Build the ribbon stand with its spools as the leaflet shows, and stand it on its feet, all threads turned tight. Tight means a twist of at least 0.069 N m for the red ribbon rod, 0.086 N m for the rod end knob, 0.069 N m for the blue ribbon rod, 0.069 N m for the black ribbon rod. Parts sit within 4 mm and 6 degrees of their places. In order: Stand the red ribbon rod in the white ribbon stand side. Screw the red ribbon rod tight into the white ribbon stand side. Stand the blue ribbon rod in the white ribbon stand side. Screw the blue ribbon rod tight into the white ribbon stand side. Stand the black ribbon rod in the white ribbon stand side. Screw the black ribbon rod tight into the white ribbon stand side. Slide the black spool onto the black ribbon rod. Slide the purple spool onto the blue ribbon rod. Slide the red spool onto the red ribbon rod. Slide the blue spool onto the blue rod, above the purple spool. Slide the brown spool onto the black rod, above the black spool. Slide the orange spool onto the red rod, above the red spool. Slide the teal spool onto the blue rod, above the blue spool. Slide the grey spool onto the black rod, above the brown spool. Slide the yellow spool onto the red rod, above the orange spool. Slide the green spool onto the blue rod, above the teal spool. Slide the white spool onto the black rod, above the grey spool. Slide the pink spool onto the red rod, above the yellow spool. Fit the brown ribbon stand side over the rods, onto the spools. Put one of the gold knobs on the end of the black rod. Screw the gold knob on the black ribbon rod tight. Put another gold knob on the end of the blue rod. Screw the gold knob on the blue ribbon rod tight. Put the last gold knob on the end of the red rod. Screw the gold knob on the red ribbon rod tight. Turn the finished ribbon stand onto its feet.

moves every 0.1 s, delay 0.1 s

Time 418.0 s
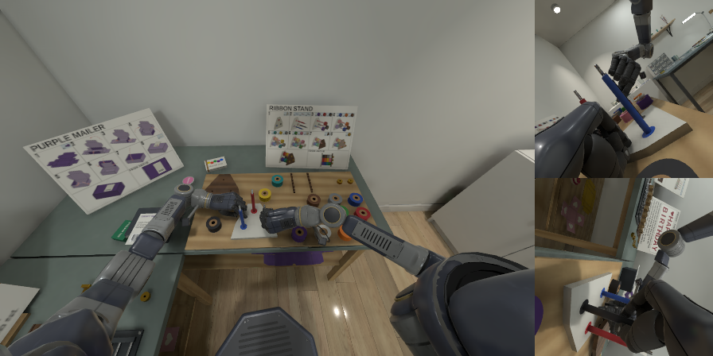C548 R500638330449550570419501441000t515541623i516556625m507545562r490543556l478541551e608606266 L479654338565576493425565510000t521456580i517449625m506456575r490460566l477462559e420615275

Rt500499499i499503499
Rt501499499i500503499
R500500498500499500500t501495499i500505499m500499503r500499502l500499501
R500501499500494499500t501494500i500505499m500499504r500499504l500499503
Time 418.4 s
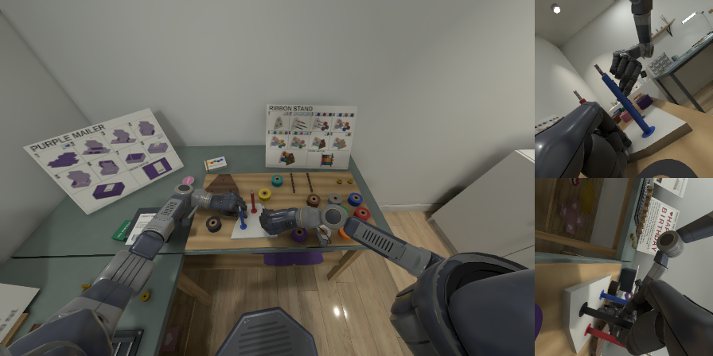C547 R500638329449550570419500441002t515536623i515561626m507545562r490543556l478541551e609606265 L479654338565576493425565510000t521456580i517449625m506456575r490460566l477462559e420615276

R502501500500488499500t500493501i499503500m500499508r500497505l501497504 Li501509497
R503500502500480500500t500496501m500500505r500499506l501499505
R504500503500474500500t500499501e490498527
R503500504500470500500i500499500m499500502r500501503l500500503e488491539 Li501508497
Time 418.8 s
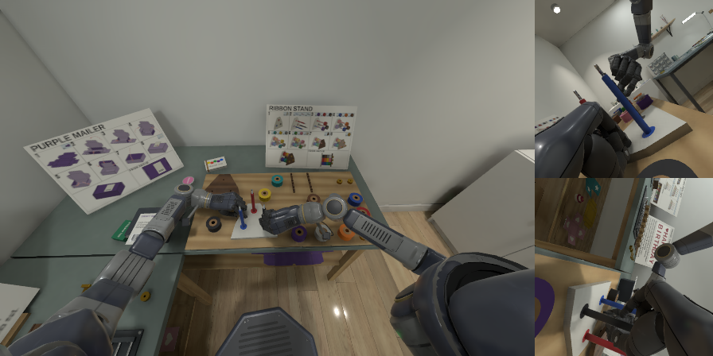C547 R501638328438550560431501428011t515529624i515565625m507544569r490540561l479539555e607607268 L479654339565576493425565510000t521456580i517449626m506456575r490460566l477462559e420615276

R502500505500470500500r500500502e484488543 Li502509496
R500499503500479500500m500500502r500500502l500500502
R500499501500490500500m500500502 Li502510496
R500500499500500500500m500500502r500500501
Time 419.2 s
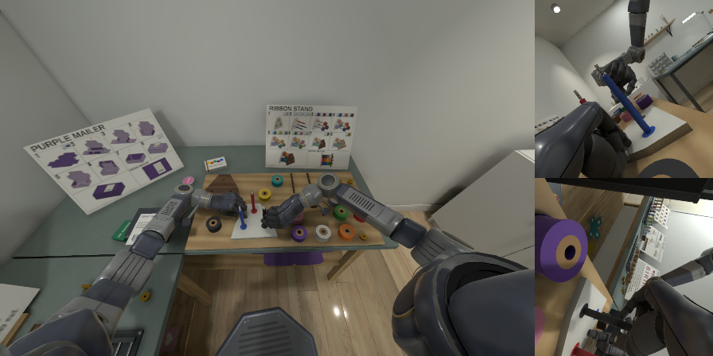C548 R501638328419550530465501406010t515529624i515565626m506543571r490540565l478539558e601603283 L479654338565576493425565510000t521456580i517449625m506456575r490460566l477462559e420615275

R499500498500507500500m500500502
Rm500500502
R500500500 Li501509496
hold
